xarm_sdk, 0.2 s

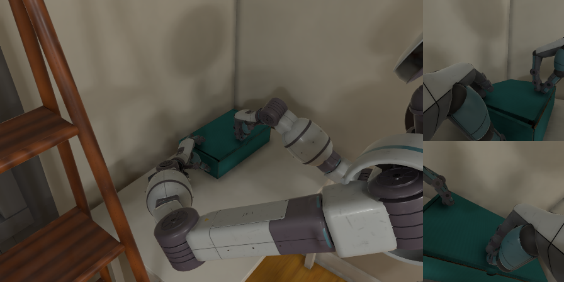R 762 -234 120, 21 -5 -98, 95 -24 22, 0, tips 21 49 153, 30 64 155, 6 63 154. L 824 -67 89, -7 -76 -65, -71 49 -50, 107, tips 21 6 153, 30 -122 155, 4 -121 154. Base. Camera 7 776 999, 55 -60 -58, -74 -67 -1
right.set_servo_cartesian([761.8, -234.3, 120.3, 167.5, -0.1, 75.8])
right.set_gripper_position(0)
right.move_thumb(21.0, 49.4, 152.8)
right.move_index(30.0, 64.4, 154.9)
right.move_middle(5.8, 62.9, 154.2)
left.set_servo_cartesian([823.6, -67.0, 88.7, -142.3, -35.2, -148.9])
left.set_gripper_position(767)
left.move_thumb(21.2, 6.3, 153.5)
left.move_index(29.7, -121.9, 154.5)
left.move_middle(4.3, -121.0, 154.4)
base.move(0.0, 0.0, 0.0)

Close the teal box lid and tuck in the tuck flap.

right.set_servo_cartesian([761.8, -234.3, 115.0, 167.5, -0.1, 75.8])
right.move_thumb(22.5, 59.4, 149.3)
right.move_index(29.5, 56.9, 151.9)
right.move_middle(5.8, 60.4, 152.7)
left.set_servo_cartesian([823.7, -67.3, 88.7, -142.4, -35.2, -148.8])
left.set_gripper_position(770)
left.move_thumb(21.2, 6.7, 153.5)
left.move_index(29.7, -121.8, 154.7)
left.move_middle(4.8, -121.4, 154.4)
